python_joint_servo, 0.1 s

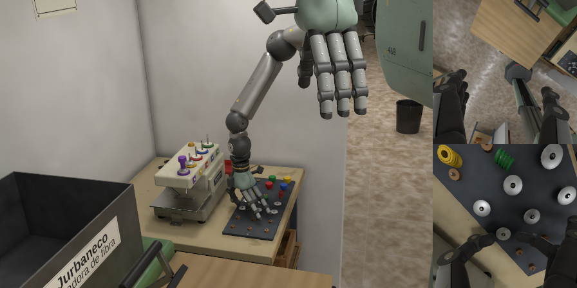R joints 60 55 -113 75 -39 -5 -10, 427 -439 13, 0 0 -100, -52 86 0, 31, tips 0 -25 129, 23 102 130, 0 23 131, -23 102 130. L joints -17 140 38 112 -78 47 -128, 443 301 624, 0 0 -100, 0 -100 0, 126, tips 0 76 145, 23 -74 147, 0 -74 147, -23 -74 147. Torso joints 923. Base. Camera 678 895 803, -12 -92 -37, -99 16 -7
right.servo_j([1.040, 0.954, -1.974, 1.308, -0.683, -0.093, -0.169])
right.gripper.move(0.031)
right.move_thumb(0.000, -0.025, 0.129)
right.move_index(0.023, 0.102, 0.130)
right.move_middle(0.000, 0.023, 0.131)
right.move_ring(-0.023, 0.102, 0.130)
left.servo_j([-0.298, 2.439, 0.670, 1.963, -1.367, 0.821, -2.227])
left.gripper.move(0.126)
left.move_thumb(0.000, 0.076, 0.145)
left.move_index(0.023, -0.074, 0.147)
left.move_middle(0.000, -0.074, 0.147)
left.move_ring(-0.023, -0.074, 0.147)
torso.move(0.923)
base.move(0.000, 0.000, 0.000)

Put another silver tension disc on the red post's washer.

right.servo_j([1.031, 0.945, -1.974, 1.293, -0.676, -0.090, -0.170])
right.gripper.move(0.020)
right.move_thumb(0.000, -0.019, 0.129)
right.move_index(0.023, 0.102, 0.129)
right.move_middle(0.000, 0.018, 0.131)
right.move_ring(-0.023, 0.102, 0.129)
